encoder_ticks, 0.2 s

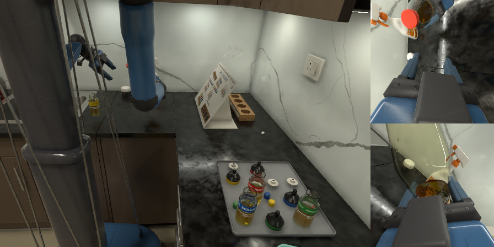R joints 4 2 82 85 -28 -135, 639 -147 172, 90 41 -14, 37 -59 72, 77. L joints -13 4 119 21 -86 -83, 520 30 249, 46 -48 -75, -83 6 -55, 65. Torso joints 830. Base. Camera -675 -368 616, 88 -1 -48, 1 -100 5
2089,2065,2986,3012,1733,516,77,1898,2090,3404,2291,1064,1103,65,830,0,0,2048

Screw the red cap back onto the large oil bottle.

2120,2112,2975,2953,1734,614,73,1904,2070,3407,2235,1060,1316,76,830,0,0,2048
